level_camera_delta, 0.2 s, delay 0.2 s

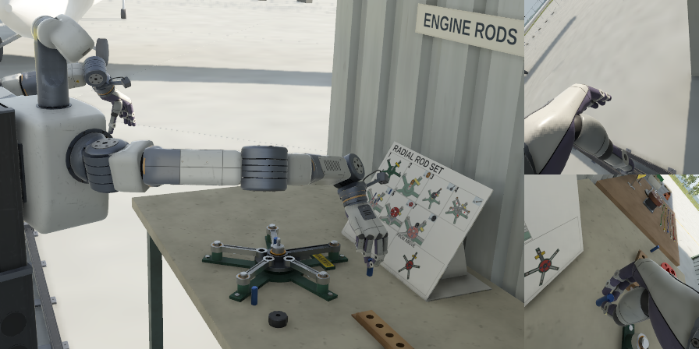R 283 719 1523, 0 100 0, 48 0 -88, 6, tips 15 36 124, 24 58 125, 6 57 125, -10 41 61, -21 40 55. L -437 595 2215, 0 100 0, -43 0 -90, 96, tips 15 12 123, 21 -106 124, 4 -106 125, -13 -107 122, -28 -104 102. Base. Camera 796, 1 32 95, 100 -3 0

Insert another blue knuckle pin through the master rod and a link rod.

R404469521500500500494t501510497i499495498m500495497r500501496l500500497 L499500500
